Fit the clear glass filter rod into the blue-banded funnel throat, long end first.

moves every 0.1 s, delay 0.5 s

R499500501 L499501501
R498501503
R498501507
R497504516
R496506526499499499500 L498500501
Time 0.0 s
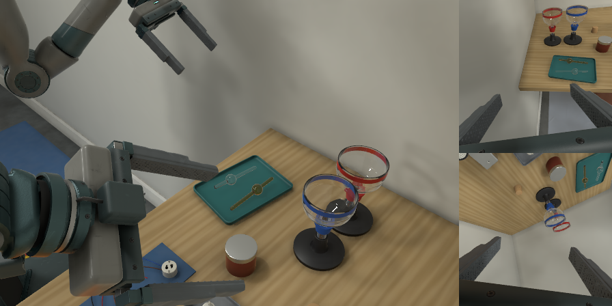C540 R496596329572556540478464591128e382614303 L477624484568561459448501415128e370634483

R495510538498497499500 L499500500
R493513549496495498500 L499501501
R491518559494492498500 L499501501
R489522566493490497493
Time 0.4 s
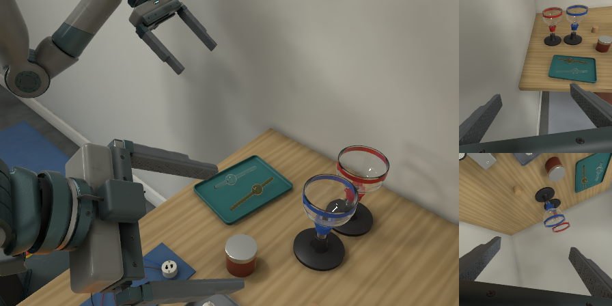C540 R495596330572556540478464591128e382614303 L477624484568561459448501415128e369634484

R489525569492488497500
R488528570492488497482
R488530569492488496500
R488533568492488496475
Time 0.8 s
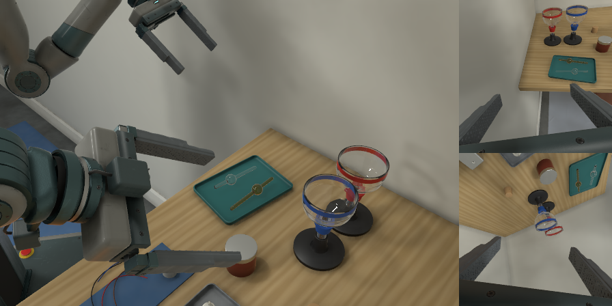C540 R494600343572557541475467591128e381617307 L477624484568561459448501415128e370634483

R488535567492488496500
R489538565492488497475
R490541563492488497500
R491544561492487497484
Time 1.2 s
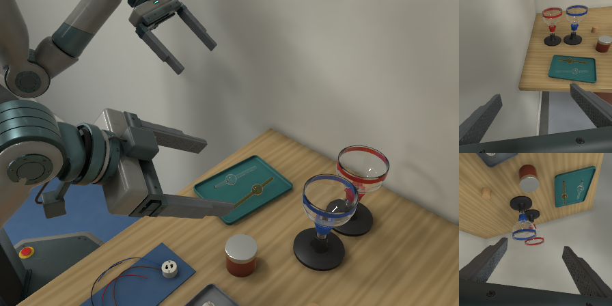C540 R491608365568558544462476590103e381622316 L477624484568561459448501415128e370634483

R493547558492487497500
R495551555492488497500
R497553549493490497500
R500553542495493498500
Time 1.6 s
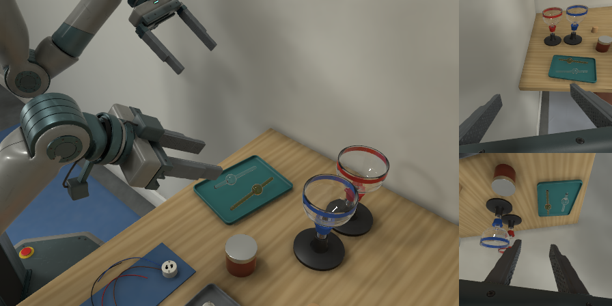C540 R488620387565560547450486586053e379627327 L477624484568561459448501415128e370634484

R502548532497495499500
R503541522
R504532513499499499500
R503522508
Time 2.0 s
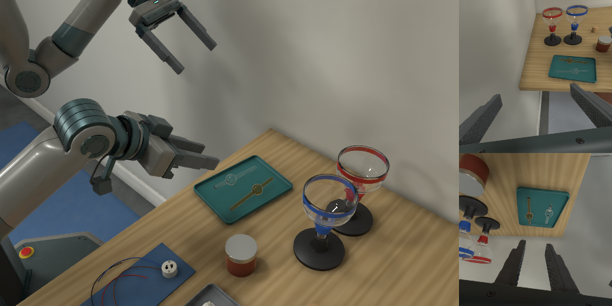C540 R486636406560562550438496579036e377630337 L477624484568561459448501415128e370634484

R501513504
R500507501500500500500
hold
hold
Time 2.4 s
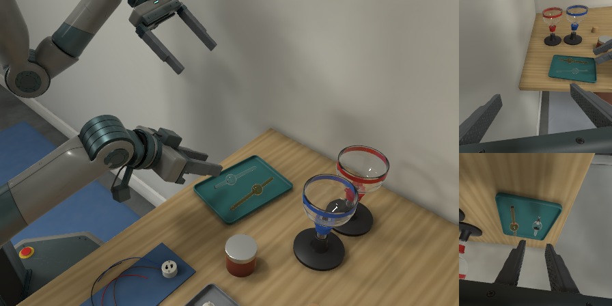C540 R487651416558563551434500575036e376632344 L477624485568561459448501415128e370634484

hold
hold
R500500500
R499500500
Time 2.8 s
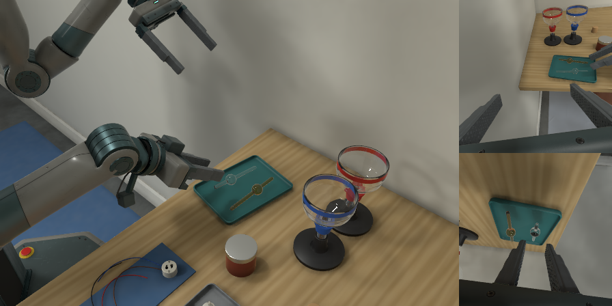C540 R488655418558563551434500575036e375632345 L477624485568561459448501415128e369634483

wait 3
R499502500
R501506500
R503512501
R505520503
R507527505
R507530506
R506528506
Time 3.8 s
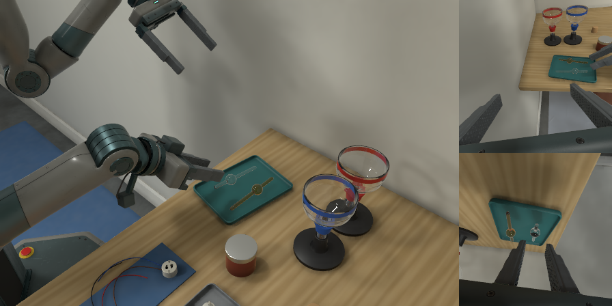C540 R488655418558563551434500575036e375632345 L477624485568561459448501415128e370634484

R504521504
R502513503
hold
R500503501
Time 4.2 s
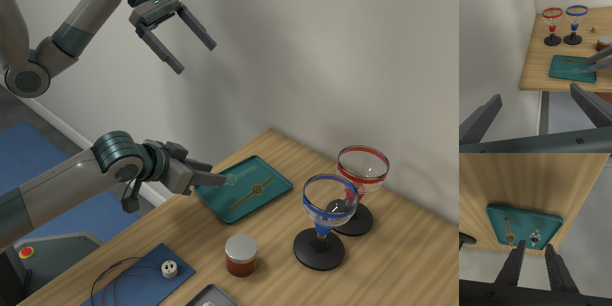C540 R490660418558563551434500575036e376632346 L477624485568561459448501415128e370634484

hold
R500501500500500500463
hold
hold
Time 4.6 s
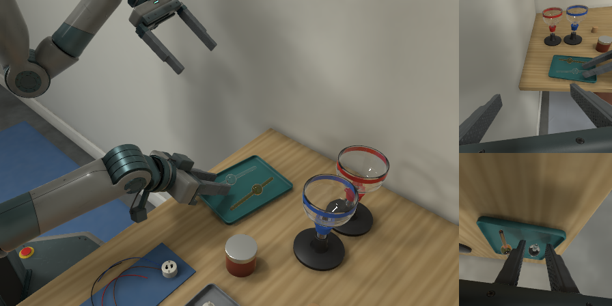C540 R491668420558563551434500575036e377633347 L477624485568561459448501415128e370634484

hold
hold
hold
R499496499
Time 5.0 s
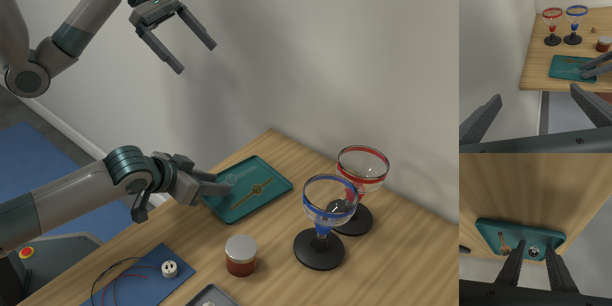C540 R492669420558563551434500575029e377633348 L477624485568561459448501415128e369634484

R499490499
R500479499
R501468499498498499500
R502455497493493495500
R503448495487488491500
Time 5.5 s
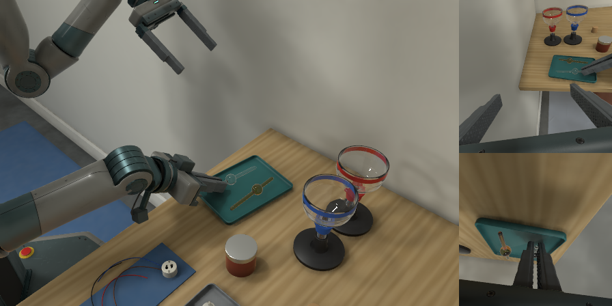C540 R492669420558563551434500575006e377633348 L477624485568561459448501415128e369634484

R504448494481482487500
R506452493477478485500
R506458492475476484500
R507461491474475483500
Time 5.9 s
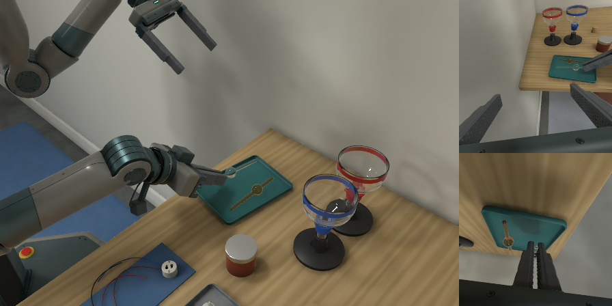C540 R492661420558564551433501574006e378633347 L477624485568561459448501415128e369634484

R508463490474474483500e556478467
R509464489474473484500
R510465488474473485500
R511466487474473485500
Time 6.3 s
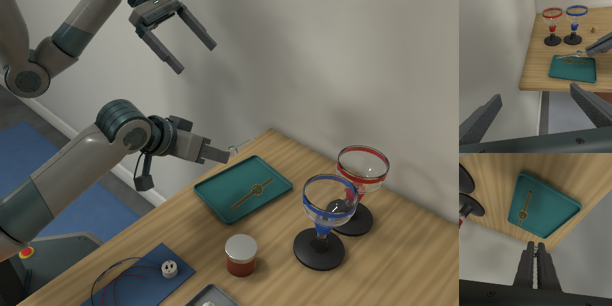C540 R494644418557566548422526557006e389631340 L477624485568561459448501415128e369634484

R512468486474473486500
R513469485475473486500
R514471484475472486500
R515472483475472487500
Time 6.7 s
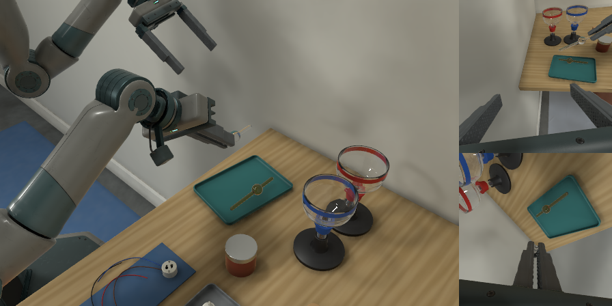C540 R497632415557569545418553521006e406624328 L477624485568561459448501415128e369634483

R516473482475471487500
R517475481475471488500
R518477480475471488500
R518478480476471488500
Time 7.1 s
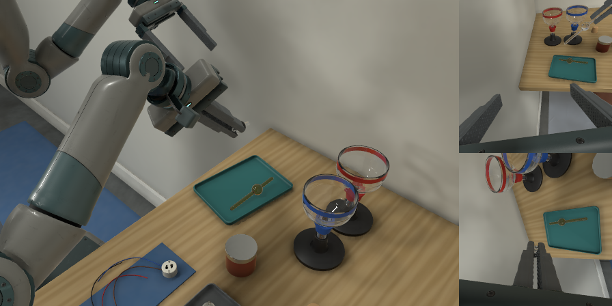C540 R501621410555573540428566479006e425613318 L477624485568561459448501415128e370634484

R519480478476470489500e522458481
R520482477476470489500
R522484476476469490500
R523486475476469490500
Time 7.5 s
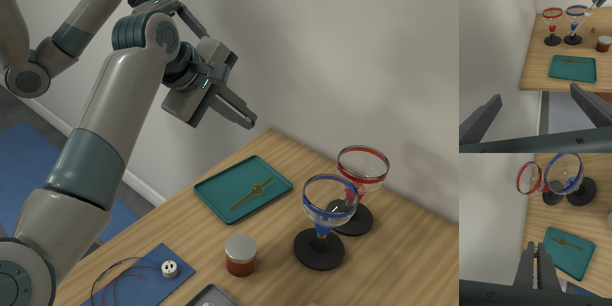C540 R506613404553576537452563439006e438598309 L477624484568561459448501415128e369634483

R524488475477469490500
R524490474477469490500
R526492471478469491500
R529494468479470491500
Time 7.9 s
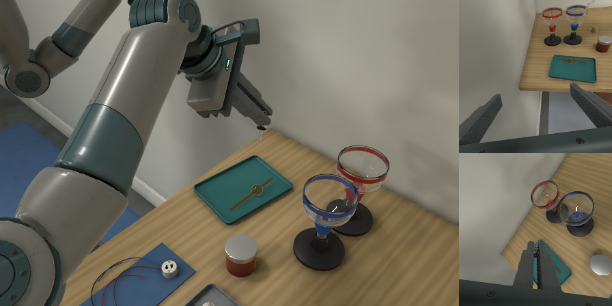C540 R513606397552579533484546413006e446584303 L477624484568561459448501415128e369634483

R530497467483476493500
R529499469488482495500
R522500476493490497500
R515501483
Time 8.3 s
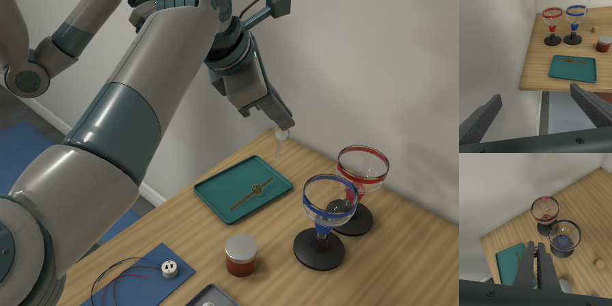C540 R521602389549582529521521405006e450572297 L477624484568561459448501415128e369634483

R508501491
hold
hold
hold
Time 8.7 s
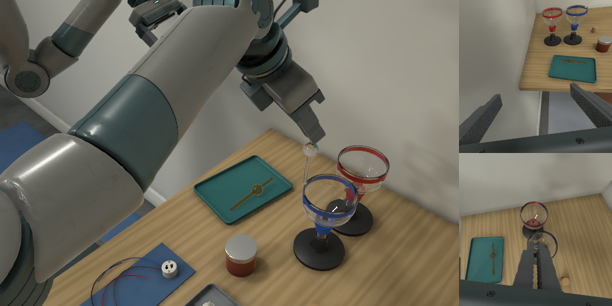C540 R531601379547584527547502412006e451563293 L477624484568561459448501415128e369634483

hold
hold
hold
R498500501
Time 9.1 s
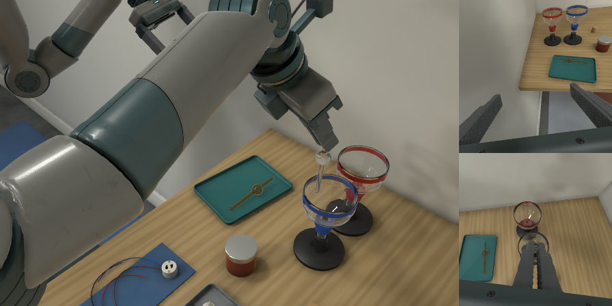C540 R534602375547584527549500413006e450562292 L477624484568561459448501415128e369634483

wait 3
R501502502
R503506504
R508513506
R512521508
R515529509
R515535510
R511536507
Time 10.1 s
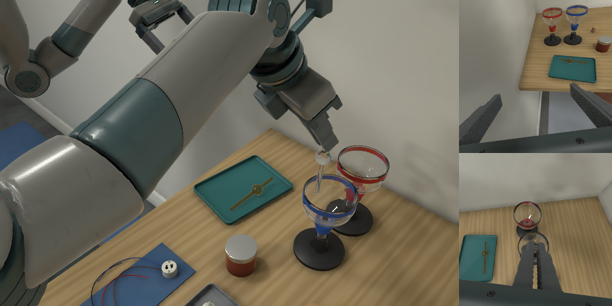C540 R534602375547584527549500413006e450562292 L477624484568561459448501415128e369634483

R506534505
R502529502
R499524501
R499520500
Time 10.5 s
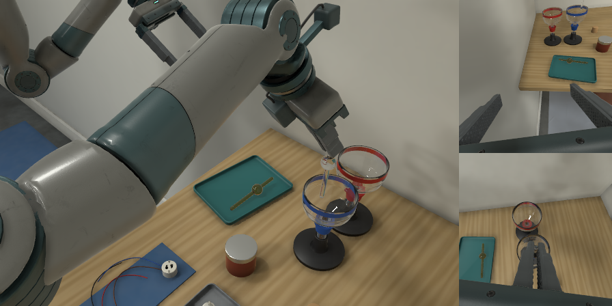C540 R538607378547584527549500413006e452565296 L477624484568561459448501415128e369634483

R499518500
R499520500
R499523501
R499526500e496513505
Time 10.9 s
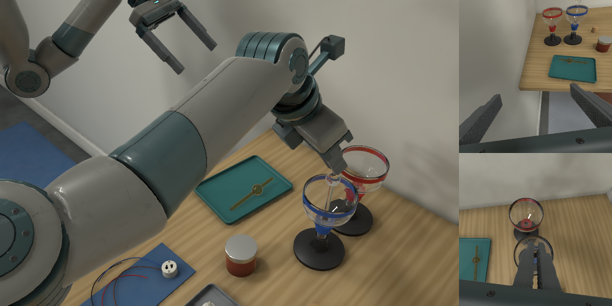C540 R541619379547584527549500413006e453570299 L477624484568561459448501415128e369634483

R499528501
R498528500
R499525500
R499520500
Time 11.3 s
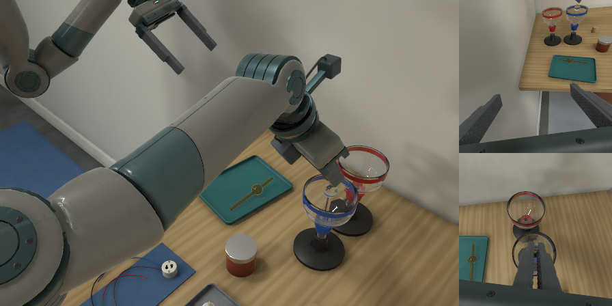C540 R541625379547584527549500413006e451573299 L477624484568561459448501415128e369634483

R499514500
R499508501
R498505501
hold
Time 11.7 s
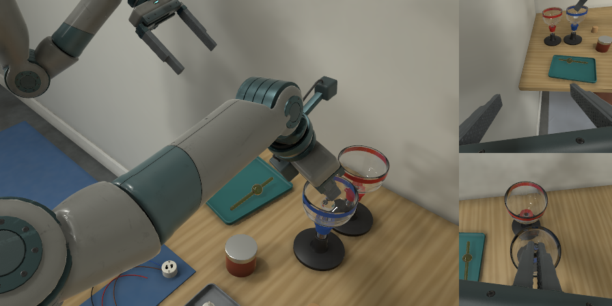C540 R541634379547584527549500413006e450577301 L477624484568561459448501415128e369634483

R498502500
hold
hold
R499502500500499501510
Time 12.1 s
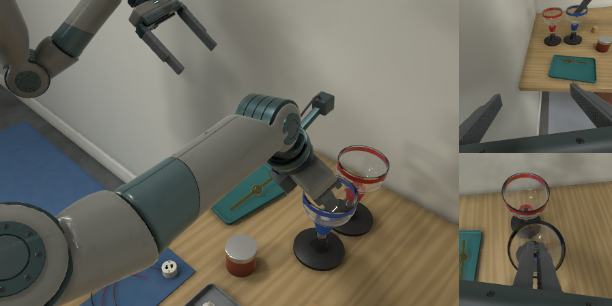C540 R541639379547584527549500413006e449579302 L477624484568561459448501415128e369634483

R499502500500499501509
hold
R499500500500500500500
R498498500
R497496499
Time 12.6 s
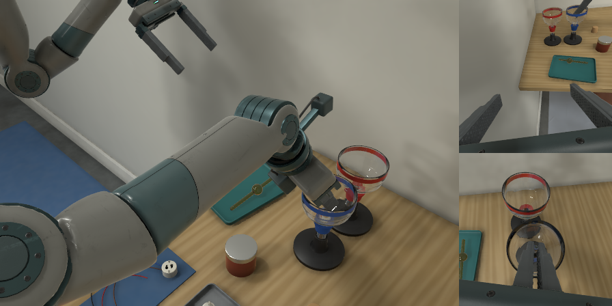C540 R541640380548584527549500413006e449579302 L477624484568561459448501415128e369634483

R496490498
R493482497
R490471495
R486462493
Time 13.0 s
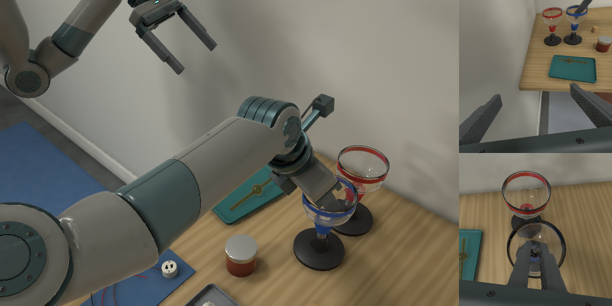C540 R541640380547584527550500413015e449579302 L477624484568561459448501415128e369634483

R482454490
R479449489
R477448488500500500540
R477450488500500500540
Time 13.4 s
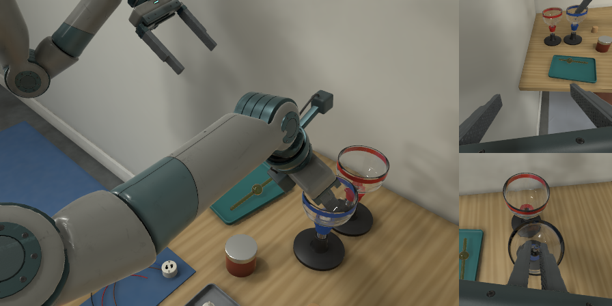C540 R540637379547584527550500413015e449578300 L477624484568561459448501415128e369634483

R479458489500500500540
R484468492500500500540
R490480495500500500540
R494491498500500501540
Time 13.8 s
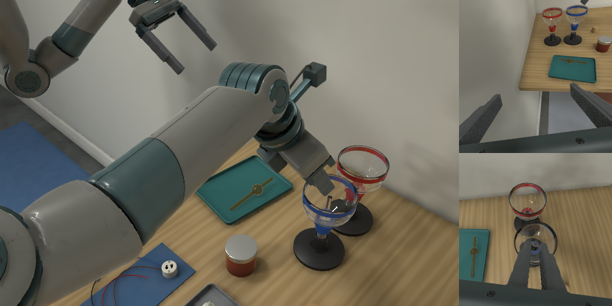C540 R535623376547584527550500413015e447571294 L477624484568561459448501415128e369634483

R497497500500499501531
hold
R499500500500500500500
hold
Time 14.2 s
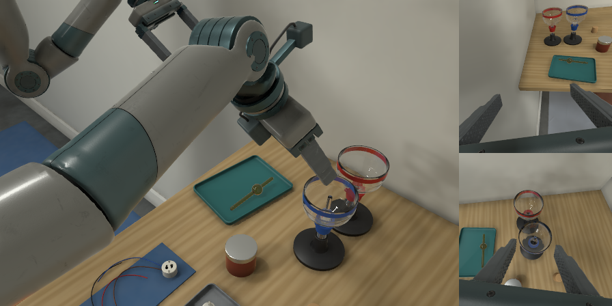C540 R529609372548584527549500413086e445563288 L477624484568561459448501415128e369634483

hold
hold
hold
hold
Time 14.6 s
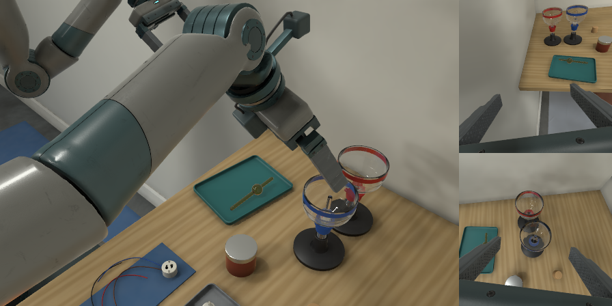C540 R527606372547584527550500413128e444562287 L477624484568561459448501415128e369634483

hold
hold
hold
hold
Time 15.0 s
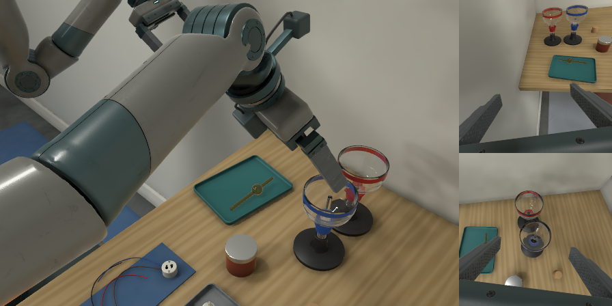C540 R527606371547584527549500413128e444562287 L477624484568561459448501415128e369634483

hold
hold
hold
hold
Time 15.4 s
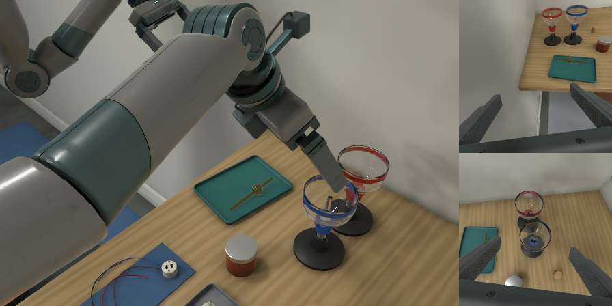C540 R527606371547584527549500413128e444562287 L477624484568561459448501415128e369634483

done
